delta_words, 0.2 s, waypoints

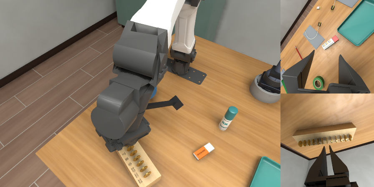R -28 440 213, -28 94 -19, 60 2 -80, 13. L 515 404 -13, -48 81 -34, 8 43 90, 75. Camera 1331, -1 77 63, 100 2 0

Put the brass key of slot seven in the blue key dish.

R left 2 down 8 near 2 tipnear 1 cw 2
